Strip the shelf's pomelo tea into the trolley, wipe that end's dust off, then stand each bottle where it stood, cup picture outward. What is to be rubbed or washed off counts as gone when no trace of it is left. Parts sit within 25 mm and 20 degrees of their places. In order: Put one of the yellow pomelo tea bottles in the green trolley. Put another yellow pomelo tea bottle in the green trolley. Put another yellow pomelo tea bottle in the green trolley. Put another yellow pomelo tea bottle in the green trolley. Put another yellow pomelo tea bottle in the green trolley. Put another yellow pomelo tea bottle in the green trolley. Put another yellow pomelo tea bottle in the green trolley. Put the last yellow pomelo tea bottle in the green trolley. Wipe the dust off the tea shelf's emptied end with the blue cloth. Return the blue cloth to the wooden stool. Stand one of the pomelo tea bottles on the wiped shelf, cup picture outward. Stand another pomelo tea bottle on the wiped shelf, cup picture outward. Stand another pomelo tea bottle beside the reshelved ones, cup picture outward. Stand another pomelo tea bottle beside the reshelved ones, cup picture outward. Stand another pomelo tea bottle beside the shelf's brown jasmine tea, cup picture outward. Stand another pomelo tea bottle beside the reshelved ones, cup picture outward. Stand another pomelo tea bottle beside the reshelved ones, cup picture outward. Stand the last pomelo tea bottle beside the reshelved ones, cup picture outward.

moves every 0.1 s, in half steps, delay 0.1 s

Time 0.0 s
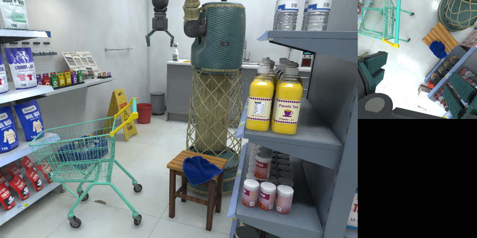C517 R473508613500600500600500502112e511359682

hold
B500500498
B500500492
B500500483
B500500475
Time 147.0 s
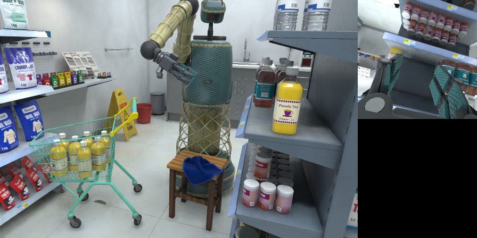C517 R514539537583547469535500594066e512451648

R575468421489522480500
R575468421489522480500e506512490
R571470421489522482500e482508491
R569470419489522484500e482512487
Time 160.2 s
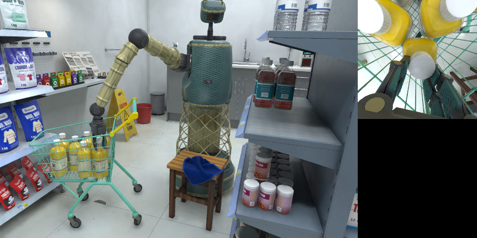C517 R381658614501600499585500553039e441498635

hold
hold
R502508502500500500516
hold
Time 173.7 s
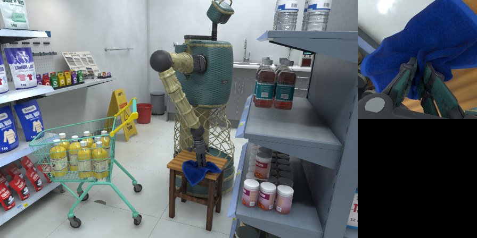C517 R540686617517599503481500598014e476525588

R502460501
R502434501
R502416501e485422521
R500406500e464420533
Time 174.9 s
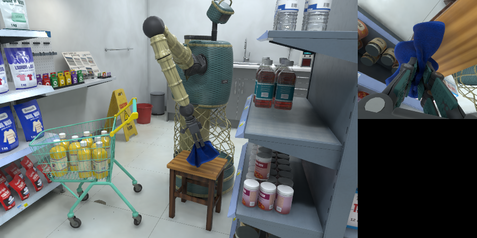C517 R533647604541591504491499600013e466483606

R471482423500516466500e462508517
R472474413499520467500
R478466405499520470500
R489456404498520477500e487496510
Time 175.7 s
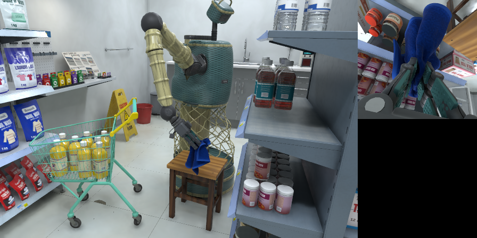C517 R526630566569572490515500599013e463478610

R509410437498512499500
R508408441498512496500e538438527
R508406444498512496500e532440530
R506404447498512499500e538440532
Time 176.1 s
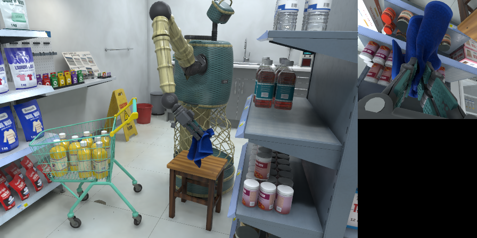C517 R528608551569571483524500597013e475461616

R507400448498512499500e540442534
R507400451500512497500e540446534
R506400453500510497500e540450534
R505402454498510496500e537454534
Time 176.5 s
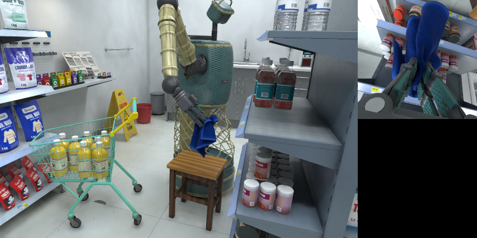C517 R530589541568570478531500595013e483451622

R503400456497510497500e537456534
R505398457498510499500e536458535
R505398457500510497500e535462533
R506400455498510496500e535468530
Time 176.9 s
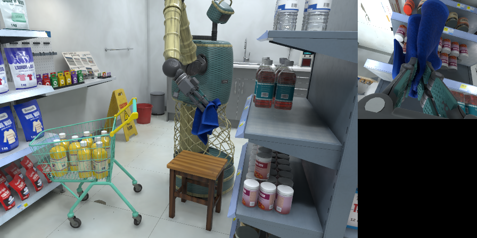C517 R530564530567569473538500593013e494440631

R512402455497510495500e530472526
R527410452496508492500e521482518
R547420448495508488500e510494506
R568440445491506482500e499506492
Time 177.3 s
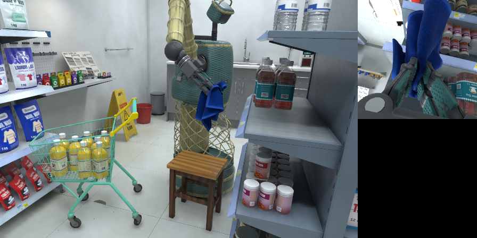C517 R536545519570564468542500591013e500436634

R581456445490502481500e491516479
R588468449490502481500e495522472
R591476451492502485500e506524471
R597490457493502489500e523524467
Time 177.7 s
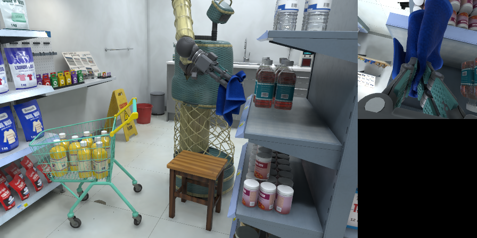C517 R552538509576554464543500590013e500439630

R600500462e540522466
R604508465e550522466
R602512466
R601516468
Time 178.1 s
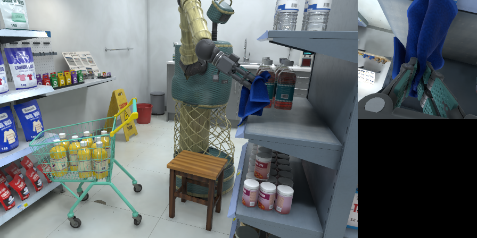C517 R574538500578551463543500590013e509444623

R601518468
R601522468498502499500e560534467
R601526468e558538465
R597534467e559544464
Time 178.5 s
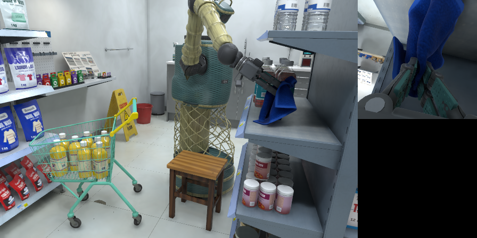C517 R596542493578551463543500590013e524450615

R595542468e561550465
R591550470e558554465
R588554470e558558465
R588554470e558562468
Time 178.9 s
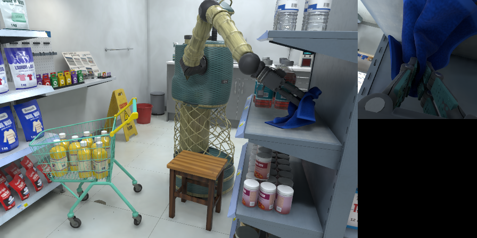C517 R619553485578551463543500590013e542464606

R584556472
R568560479
R544562485
R522548493
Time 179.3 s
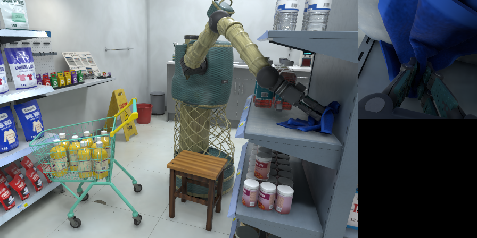C517 R633564480578551463543500590013e551475601

R507532498
R502516501
hold
R500506500
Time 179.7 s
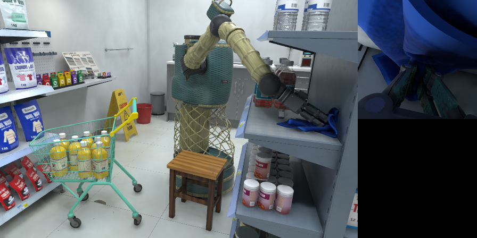C517 R635569479578550463543500590013e553480599

hold
hold
hold
R496504489500504500500
R491504477500508500500
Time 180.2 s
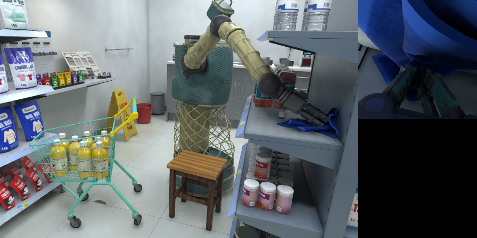C517 R635569479578550463543500590013e553480599

R482504453500516500500e501520490
R476502430500522500500e507534485
R470504412500528500500e517546483
R466504401499532502500e523556483
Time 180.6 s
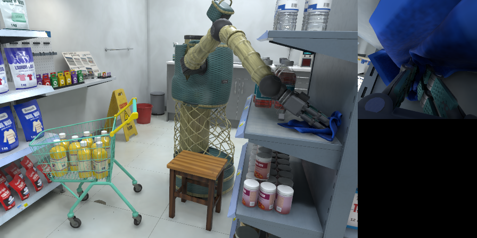C517 R630569465572550452555499583013e555488596

R462504397499534502500
R466504411497530500500
R496504483497508500500
R522502561498486499500
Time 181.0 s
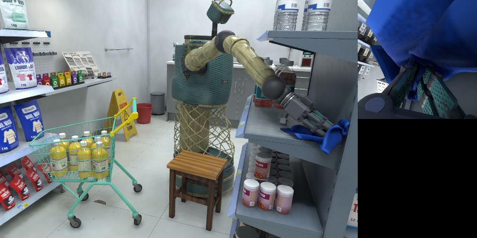C517 R625570450564550442567500574013e559498593

R537500602500474500500
R540500607502468501500e473436519
R538504606502468501500
R534502605500466500500
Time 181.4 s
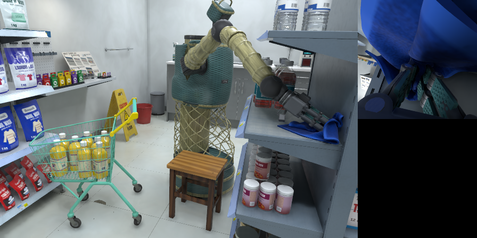C517 R632570469573550453554501584013e555486596

R537502608502466501500
R538502606503466500500
R538502606502466501500e493470515
R534502602502466501500
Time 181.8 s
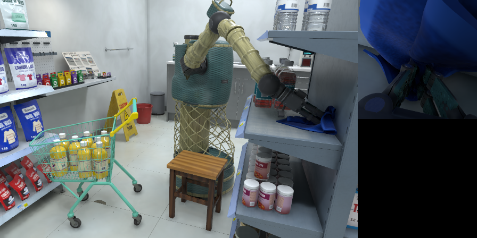C517 R639569492582550471533501594012e552476600

R519502589502470501500
R504502564502480501500
R484502497501500498500
R469502432501518498500e493522484
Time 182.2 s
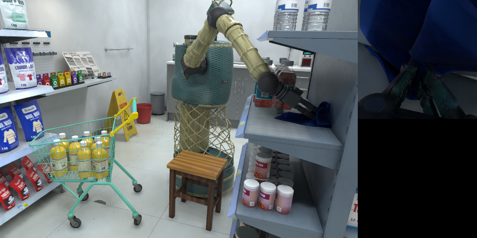C517 R642569507585550484519501598012e549470604

R463506398502526501500e498534480
R463502395499530502500
R463500398497532500500
R463502395498534499500
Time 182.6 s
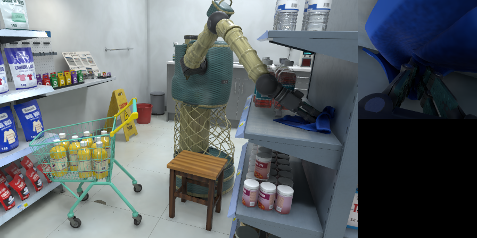C517 R634569486580550469536500593012e550476600

R460502393500536500500
R459502394500536500500
R462500397498534499500e517554480
R465500399497534500500e518558479
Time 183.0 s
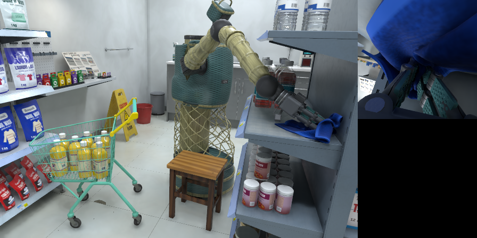C517 R625570461570550449559499581012e555489595

R453502416497530500500e509544487
R443500446497524500500e491518489
R440500499498510499500
R454500548500494500500
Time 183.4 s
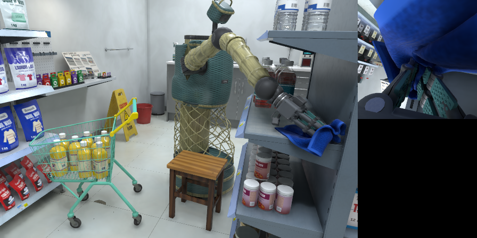C517 R615570449562550439570500571012e555495592

R490500583502480501500
R524502602502472501500e463440521
R537502605502470501500e469446521
R537500605502468501500
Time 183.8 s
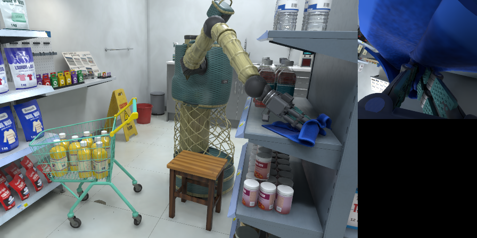C517 R615570467570550448559500581012e544482596

R537502605502466501500
R536502606502466501500
R538500606500466500500e489470517
R538502606500466500500e490474515
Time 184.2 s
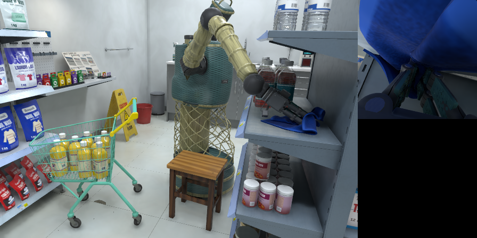C517 R624569493580550467537501593012e539470601

R537504605502466501500e497476516
R531500602503466500500
R496500588503474500500
R454502561502486501500
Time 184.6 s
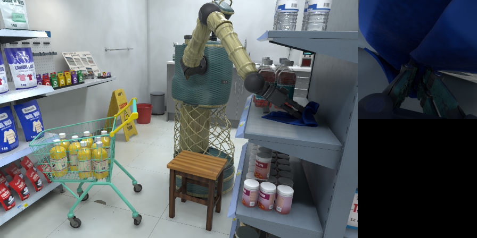C517 R628570514585550485517501598012e537464605

R436502504502502501500
R442502448502514501500e472508490
R456504413500524500500
R461502401500530500500
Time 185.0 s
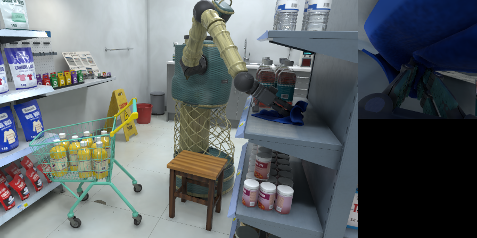C517 R617570509584550480523500597012e531463605

R462500397500532500500
R460502395500532500500
R463502395500534500500e504534480
R463500395497534500500
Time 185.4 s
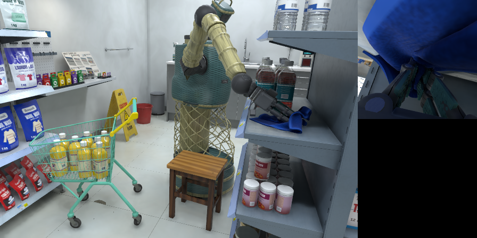C517 R609570486578550463543499590012e533469601

R462500397497534500500
R466502398499534502500
R471500407499532502500
R474500423497528500500
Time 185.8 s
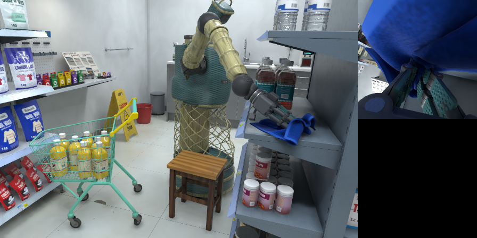C517 R601570464567551446562500578012e537478597

R481500445498520499500
R489500467498514499500
R496500483
R498500496
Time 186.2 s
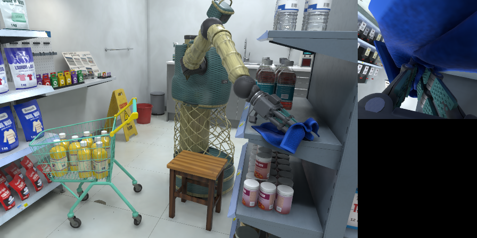C517 R597570454561550438571500570012e541484594

hold
hold
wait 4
R489502504e487494500
R477502509e473488501
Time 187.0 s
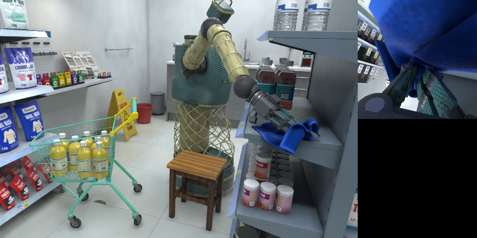C517 R597570454561550438572500570012e540484594

R453504521500500500500e456478505
R442508535502496501500e444470510
R471508565502486501500
R512508591502476501500
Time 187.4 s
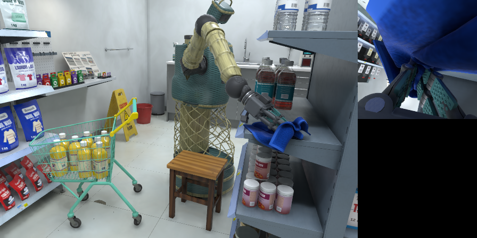C517 R589570458561550438571500571012e532480595

R536508606502470501500
R539508609502468501500e479462522
R539508609503466500500e482466521
R540508607503464500500e489470519
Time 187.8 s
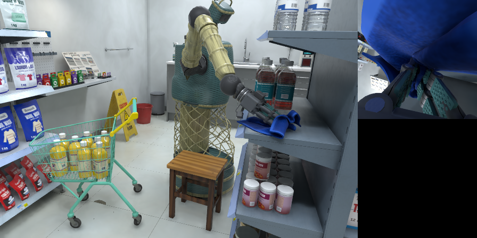C517 R594570482573549453554501584012e523468601

R542508609502464501500e494472519
R542508609503466503500e499474517
R539508609503466503500
R539508609503464500500
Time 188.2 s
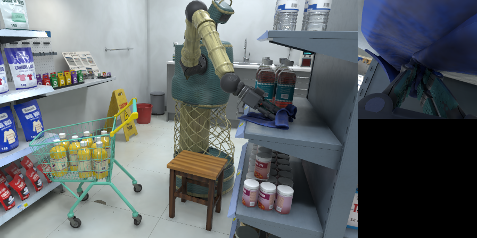C517 R601570502581550469536501593012e521463605

R539508609503464500500
R534508605502466501500e507484514
R503508595502472501500e487482515
R468508572502482501500e471484515
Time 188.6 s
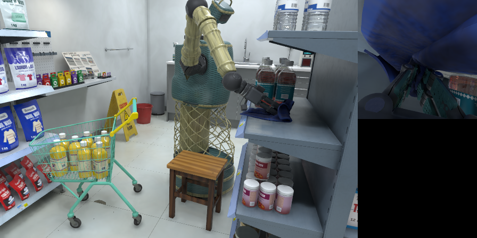C517 R609570525586550488513501599012e521457609

R445508516503498500500e468494507
R440508460502512501500e474506496
R450508420502522501500e485516487
R458508401502528501500e494522482
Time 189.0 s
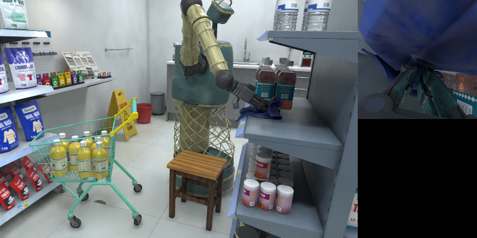C517 R598570527586549488513500599012e513456610

R460508393499532502500e498526480
R460508390499534502500e500526479
R461508391499534502500e503528479
R461508391499534502500e507530477
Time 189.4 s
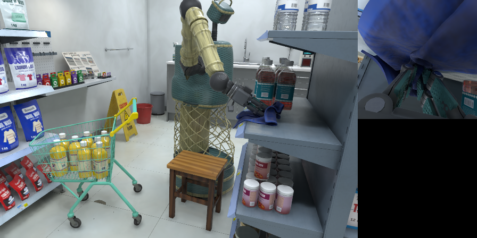C517 R589570505582550471534500594011e514462606

R461508391500536500500e509532477
R464508391500536500500e514534475
R464508391499536502500e518536476
R462508394499534502500e519538474
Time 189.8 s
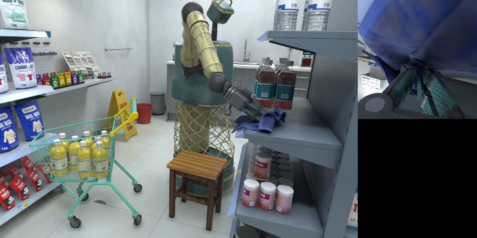C517 R582570482573550452555499583011e517469601

R452508405499532502500e511536478
R444508427499528502500e499528483
R440508484499512502500
R449508541500496500500
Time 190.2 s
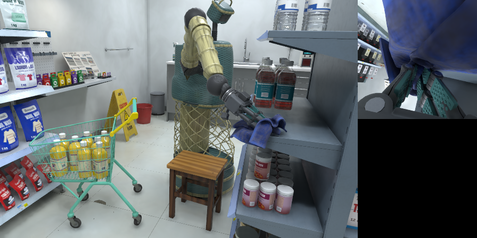C517 R573570465563550440569500572011e519474598

R480508580502484501500
R518508599502474501500e467464527
R538508606502470501500e475466526
R539508609502468501500e485468524
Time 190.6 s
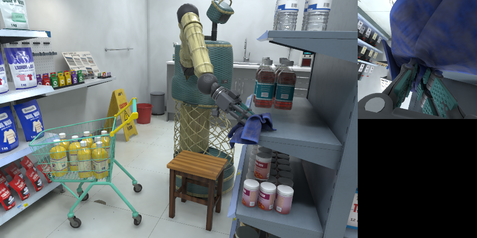C517 R569570479568549446562501579011e509467603

R537508608503466500500e492472522
R540508607503464500500e494474519
R540508607503464503500e499476517
R539508609503464503500
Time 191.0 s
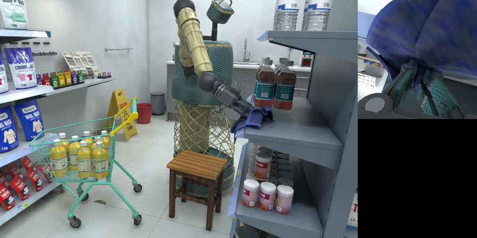C517 R578570505580549465540501592011e504458609

R539508609502466501500
R539508609502466501500
R539508609502464501500e511484515
R534500599503468503500e514480517
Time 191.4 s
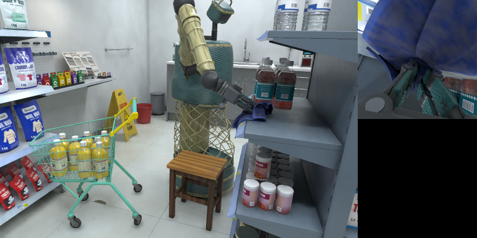C517 R585570528585550484518501598011e505453614

R511466552504486511500e533454538
R485426503503502518500
R454412487503508521500
R430424493503508521500
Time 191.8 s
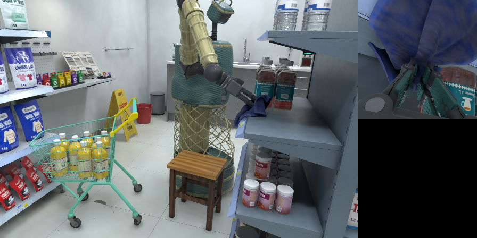C517 R586563536583556491510500599011e510444622

R410452505503504518500e510456553
R396476517503498515500e486470541
R391486526502496513500
R392486529502494513500
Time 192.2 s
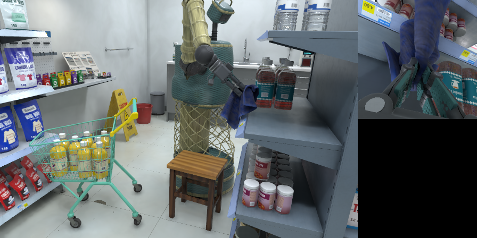C517 R564551538573567490514500599011e512433635

R393486527501494514500e483482530
R396488527501494514500e487484528
R403490525502496513500e519486518
R418490522502496510500e550490509
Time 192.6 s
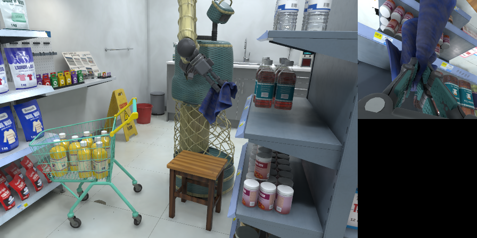C517 R544549543568573492511501599011e509430640

R443492515502496507500e552496500
R465494510500498506500e535500499
R483498504e518500497
R496500502502498501500
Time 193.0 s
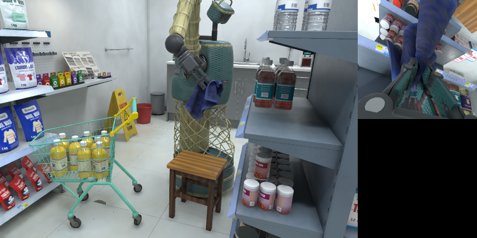C517 R530547546564576493510501600011e518428642

hold
R503498500
hold
hold
